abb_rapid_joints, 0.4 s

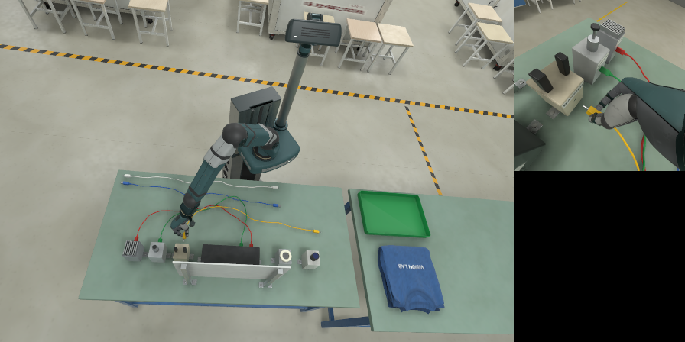R joints 73 41 106 9 50, 255 -532 885, 44 15 -89, -39 -86 -34, 0, tips 17 40 125, 15 64 125, 7 45 62. Torso joints 660. Base. Camera 704 -592 2248, -39 35 -85, 48 87 14
MoveAbsJ [73.5,40.5,105.6,9.4,50.4], vmax, fine, tool0;
g_MoveTo 0.0;
Set_thumb [16.8,39.9,124.7];
Set_index [15.1,64.3,124.6];
Set_middle [6.9,45.2,61.8];
Set_torso [659.8];
Set_base [0.0,0.0,0.0];

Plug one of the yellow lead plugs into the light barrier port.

MoveAbsJ [72.1,42.2,102.2,11.6,51.8], vmax, fine, tool0;
Set_thumb [17.2,55.3,119.2];
Set_index [17.4,48.5,119.5];
Set_middle [6.8,45.2,61.7];
Set_base [0.2,0.0,0.0];
